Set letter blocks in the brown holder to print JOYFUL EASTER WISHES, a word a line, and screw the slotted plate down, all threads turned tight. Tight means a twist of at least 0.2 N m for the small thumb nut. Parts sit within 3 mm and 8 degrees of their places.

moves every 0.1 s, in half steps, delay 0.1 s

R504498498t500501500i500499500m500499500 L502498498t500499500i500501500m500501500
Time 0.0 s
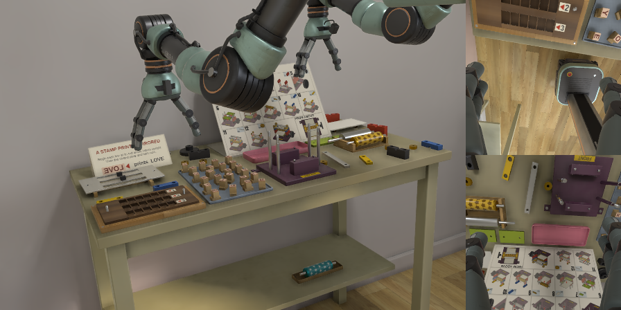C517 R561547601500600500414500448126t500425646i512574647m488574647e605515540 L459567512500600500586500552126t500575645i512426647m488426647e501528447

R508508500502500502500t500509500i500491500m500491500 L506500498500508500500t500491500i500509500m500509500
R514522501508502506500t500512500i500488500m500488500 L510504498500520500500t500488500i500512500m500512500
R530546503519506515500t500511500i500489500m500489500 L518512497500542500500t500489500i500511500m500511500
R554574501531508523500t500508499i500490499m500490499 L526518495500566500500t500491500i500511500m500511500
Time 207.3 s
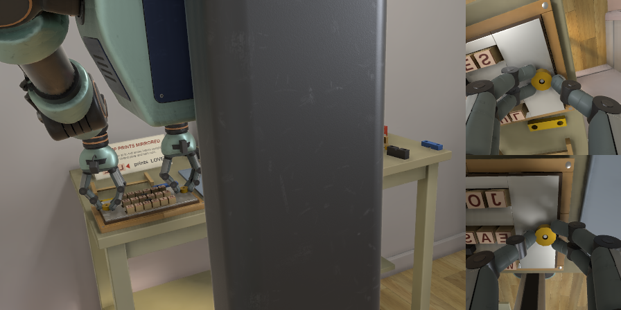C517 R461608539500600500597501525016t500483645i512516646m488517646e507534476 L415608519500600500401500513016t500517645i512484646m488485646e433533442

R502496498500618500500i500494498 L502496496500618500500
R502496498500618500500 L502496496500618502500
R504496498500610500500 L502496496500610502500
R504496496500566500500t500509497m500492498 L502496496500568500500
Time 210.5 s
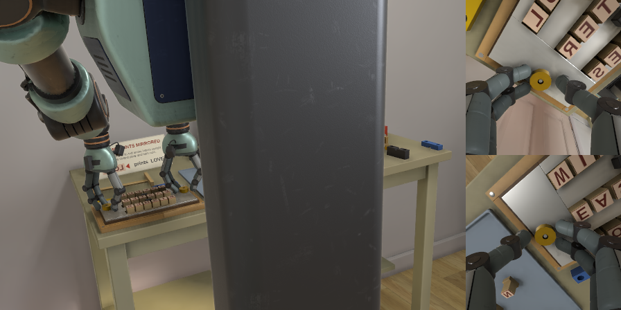C517 R462608539500600500401500515027t500477646i512522646m488521647e508535475 L416608518501600499586499449028t500523646i512478647m488478647e433533442

R502498496500514502500i500495500m500495500 L500496498502516502500t500495500i500505500m500506500
R500498496500518502500t500505500m500495500 L500496496502520500500t500495500m500506500
R502498496500524500500t500505500i500495500m500495500 L502496496500526500500t500495500i500505500m500505500
R500496496500558500500t500502499i500499500m500498499 L500498494500556500500t500498499i500501499m500502499
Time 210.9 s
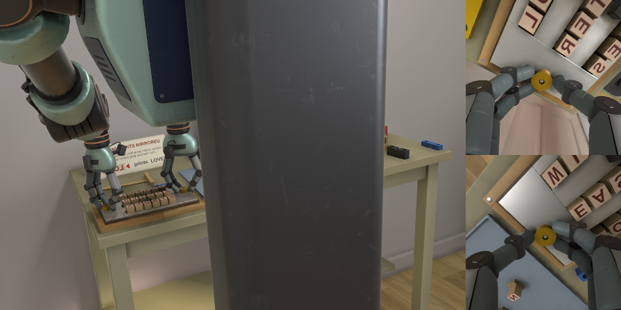C517 R462608539500600500404500528019t500482646i512517647m488518647e508535475 L416608518500600500578500437019t500518646i512482647m488483647e434534441

R500496496500592500500t500505498i500498499m500496498 L500498496500592500500t500495498i500504499m500505498
R500498496500608500500t500507496i500496498m500494497 L500498494500610500500t500491496i500506498m500507497
R500498496500612500500t500507497m500494498 L500496496500612500500
R500496496500616500500t500507498i500495499 L500496496500614500500t500494497i500505498m500504498
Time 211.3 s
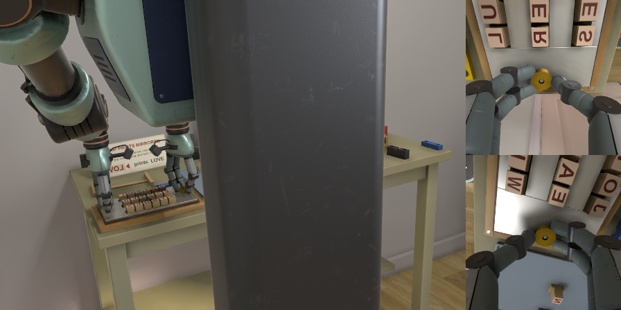C517 R461609539500600500448500586016t500483645i512516646m488517646e508535475 L416608518500600500515500401016t500517645i512483646m488484646e434534441

R500496496500616500500 L500496498500614500500t500495498
R500496496500612500500t500508497i500495498m500493498 L500496498500612500500
R502496496502612500500t500508497i500495498 L500496496500612500500t500494498m500504499
R502496498500610500500t500509497i500494498 L502496496500612500500
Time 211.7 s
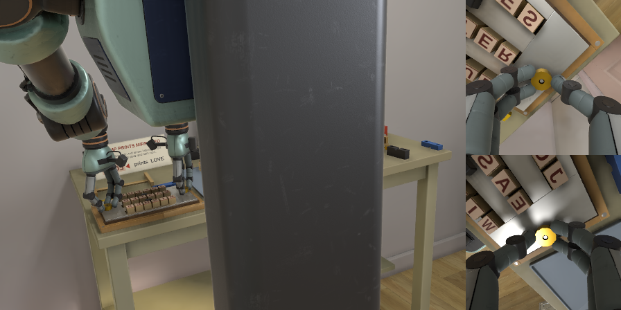C517 R461609539500600500530500595016t500484645i512516646m488517646e507535475 L415608518500600500436500423016t500517645i512483646m488484646e433533442

R502496498500612500500t500508497 L502496496500614500500
R502496498500614500500t500506498i500495499m500494499 L502496498500612500500
R502496498500614500500i500496499 L502496496500612500500t500492497i500506498m500505498
R502496498500614500500m500494498 L502496496500614500500t500493498i500505499m500504499
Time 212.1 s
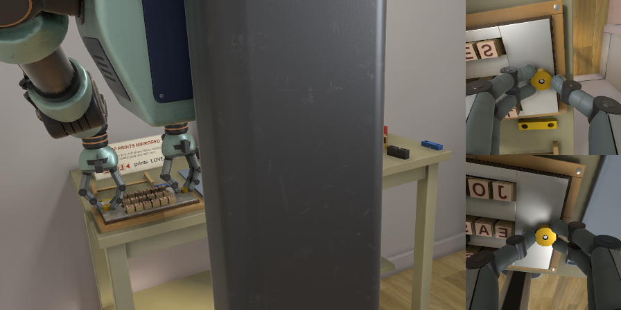C517 R461608539500600500591500541016t500483645i512516646m488517647e507534476 L415608519500600500400500497016t500517645i512483646m488484646e433532442

R502496498500612500500 L502496496500612500500
R502496498500614500500 L502496496500614500500t500492497i500506498m500505498
R502496496500608500500 L502496496500608500500t500491497i500507498m500506498
R502496496500590500500 L502496496500590500500
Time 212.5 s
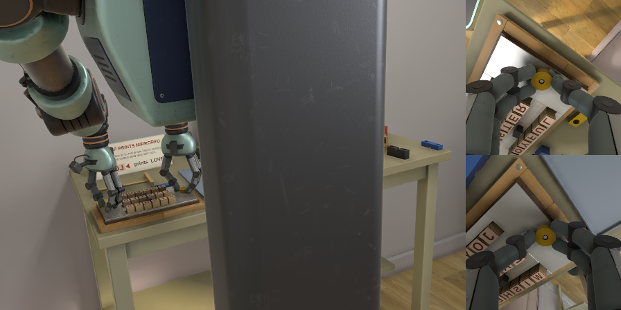C517 R461609540500600500592500461016t500483645i512516646m488517647e507534476 L415608519500600499429501571016t500517645i512483646m488485646e432531443

R502496496500566500500 L502496496502566500500
R502496496500536500500 L500496496502536500500t500493497i500506498m500505498
Rt500508497i500495498m500493498 Lt500495498i500505498m500503499
Rt500510496i500494497m500492497 Lt500494498m500504499
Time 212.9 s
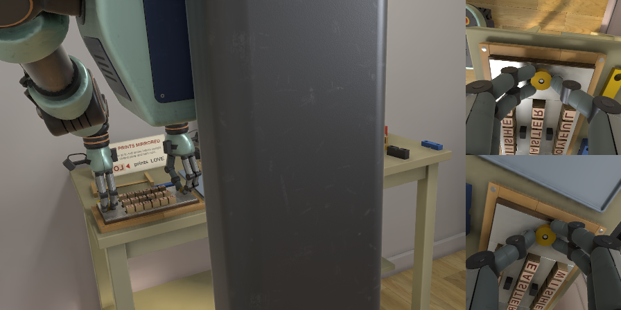C517 R461609540500600500575500434016t500483645i512516646m488517646e507533476 L416608519500600500455500589016t500517645i512483646m488485646e433531443

Lt500493498i500506498m500505499
Rt500508497i500495498m500494498 L500496494500498500500t500494498i500505498m500504499
R502494496502492500500t500502499i500498500m500498500 L500494494500492500500t500498499i500502499m500501499
R502494496502480500500t500499500i500501500m500501500 L500494494500480500500t500501500i500499500m500499500
R500492494500450500500t500498500i500502500m500502500 L500494494500450500500t500502500i500498500m500498500
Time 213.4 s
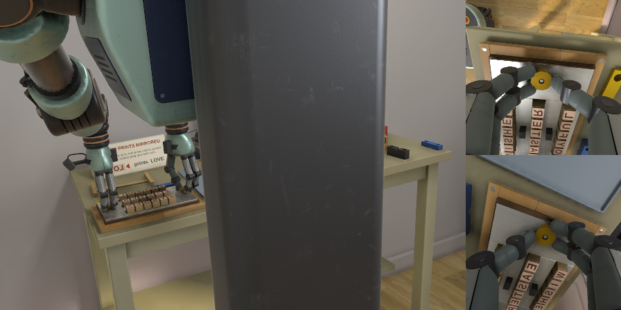C517 R461608540500600500578500438017t500483645i512516646m488517647e507534476 L416608519500600499451501587017t500518645i512483646m488484646e433532443

R500492494500420500500t500497500i500503500m500504500 L500492494500420500500t500503500i500496500m500497500
R502494496500404500500t500496500i500503500m500504500 L500494494500404500500t500503500m500497500
R502496496500400500500t500497500i500503500 L502496494500400500500i500498500
R502498496500400500500t500498500i500502500 L502498496500400500500t500502500i500499500m500498500
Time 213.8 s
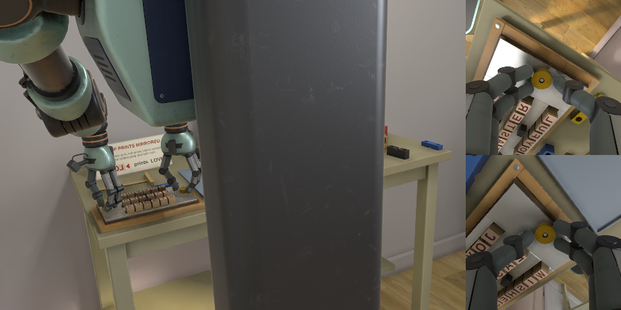C517 R461608539500600500600500492024t500479645i512520646m488521647e507534476 L415608519500600500411501545024t500521645i512479646m488481647e433532442

R502498496500400500500t500499500 L502498496500400500500m500498500
R504498496500402500500t500499500i500501500 L502496494500402500500t500501500
R504496496500402500500 L502496494500402500500t500501500i500499500
R504496494500402500500 L502496494500402500500
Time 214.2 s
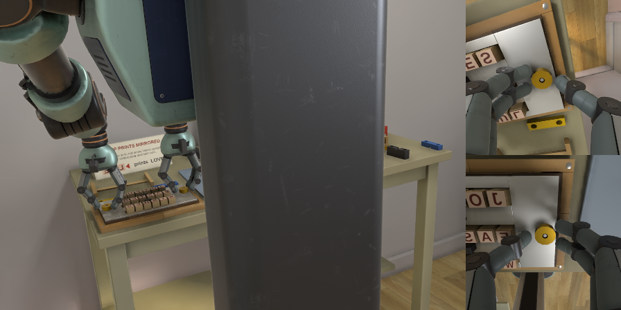C517 R461608539500600500579500561027t500478645i512521646m488522647e507534475 L415608518501600500404501472026t500522645i512479646m488479647e433533442

R504498494500406500500 L502498496500406500500
R504500496500432500500 L502500496500432500500
R502500498500460500500 L502500496500460500500
R502500498500480500500 L502500496500480500500
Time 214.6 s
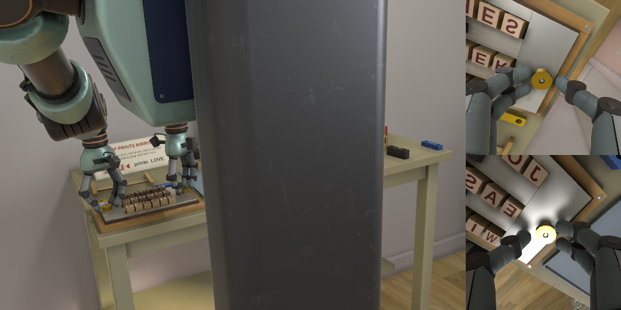C517 R461608539500600500532500595027t500477645i512522646m488522647e507534475 L415608518501600500435500424027t500523645i512478646m488478647e433533441

L502498496
hold
hold
Rt500504500i500496500m500496500 Lt500496500i500503500m500504500
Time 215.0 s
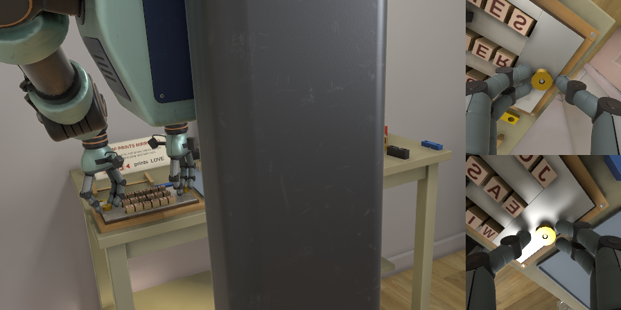C517 R461608539500600500527500596027t500477645i512522646m488522647e507534475 L415608518501600500439500420027t500523645i512478646m488478647e433533441

Rt500505500m500495500 Lt500495500i500504500m500505500
Ri500496500m500495500 Lm500505500
Rt500505500i500496500m500495500 Lt500495500i500504500m500505500
Rt500502500i500496500m500498500 Lt500500501i500504500m500501500
Rt500499500i500499500m500500499 Li500504501
Rt500510496i500493498m500491497 Lt500501499i500504500
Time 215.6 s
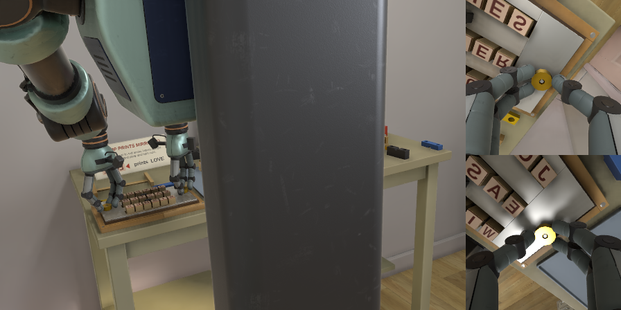C517 R461608539500600500527500596019t500481646i512517647m488518647e507534475 L415608518501600500439500421019t500519646i512484647m488482647e433533441

Rt500520491i500486494m500484494 Lt500492497i500503499m500506498
Rt500521491i500485494m500484494 Lt500481492i500511495m500514495
Lt500474488i500517492m500520492
R502496498502502502500 L502496496500502500500t500480491i500514494m500516494
R502496498502514502500 L502496498500514500500m500517493
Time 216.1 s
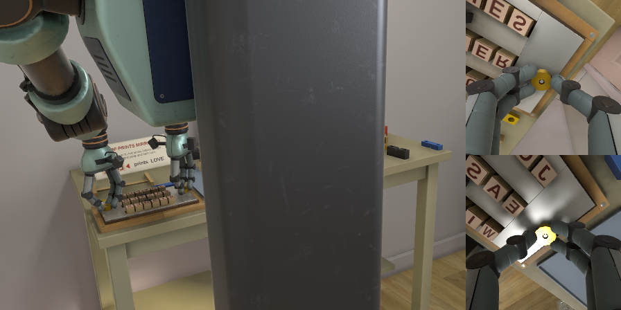C517 R461608539500600500527500596014t500484645i512516646m488515646e507535475 L415608518501600500439500421014t500516645i512485646m488484647e433533441

R502496498500528500500i500485494 L502496498500530502500
R500496498500542500500 L500496498502544502500
R500496498500554500500 L500498498502554500500
R502496498500560500500 L500498496500560500500
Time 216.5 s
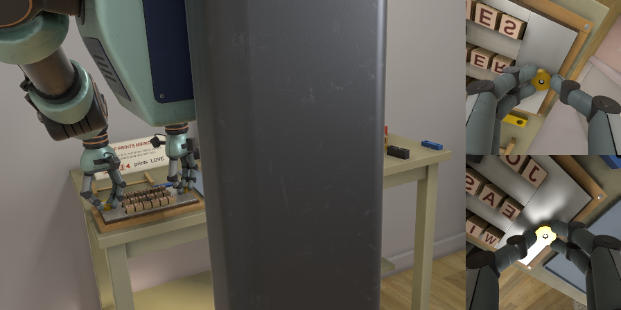C517 R461608539500600500549500587014t500484645i512516646m488515646e507535475 L415608518500600500422500438014t500516645i512485646m488484646e433534441

R502496498500560500500 L502496496500560500500
R502496498502552500500 L502496496500552500500
R502496498502542500500 L502496496500542500500
R502496496500538500500t500520491i500484494m500485494 L502496496500536500500
